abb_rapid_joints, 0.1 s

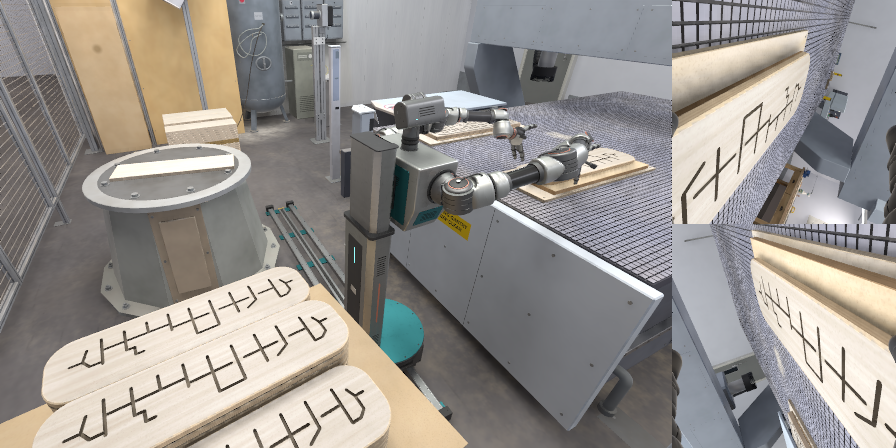R joints 105 20 -113 49 -118 29 62, 926 -194 1064, 93 4 -36, -36 9 -93, 126, tips 0 -75 145, 23 103 129, 0 74 147, -23 103 129. L joints 104 9 -114 40 -117 31 64, 937 119 1066, 94 -3 -35, 35 9 93, 126, tips 0 76 145, 23 -103 129, 0 -74 147, -23 -103 129. Torso joints 605. Base. Camera -786 -1002 1679, 39 75 -53, 89 -46 0
T_ROB_R: MoveAbsJ [105.0,19.5,-112.5,49.0,-118.3,29.1,61.6], vmax, fine, tool0;
T_ROB_R: g_MoveTo 126.1;
T_ROB_R: Set_thumb [0.0,-75.4,144.7];
T_ROB_R: Set_index [23.0,102.7,129.1];
T_ROB_R: Set_middle [0.0,73.5,146.8];
T_ROB_R: Set_ring [-23.0,102.7,129.1];
T_ROB_L: MoveAbsJ [103.8,8.7,-113.7,39.7,-117.0,30.6,63.6], vmax, fine, tool0;
T_ROB_L: g_MoveTo 126.1;
T_ROB_L: Set_thumb [0.0,75.6,145.0];
T_ROB_L: Set_index [23.0,-103.0,128.8];
T_ROB_L: Set_middle [0.0,-74.1,146.5];
T_ROB_L: Set_ring [-23.0,-102.7,128.8];
Set_torso [605.4];
Set_base [0.0,0.0,0.0];

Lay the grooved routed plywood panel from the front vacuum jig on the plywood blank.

T_ROB_R: MoveAbsJ [103.4,18.3,-112.4,47.8,-120.4,28.4,63.5], vmax, fine, tool0;
T_ROB_R: Set_index [23.0,102.9,128.9];
T_ROB_R: Set_ring [-23.0,102.9,128.9];
T_ROB_L: MoveAbsJ [102.1,7.2,-113.8,37.6,-118.2,29.6,64.4], vmax, fine, tool0;
T_ROB_L: Set_thumb [0.0,75.5,145.1];
T_ROB_L: Set_index [23.0,-102.5,128.7];
T_ROB_L: Set_middle [0.0,-73.3,146.5];
T_ROB_L: Set_ring [-23.0,-102.5,129.0];
Set_base [0.1,0.0,0.0];
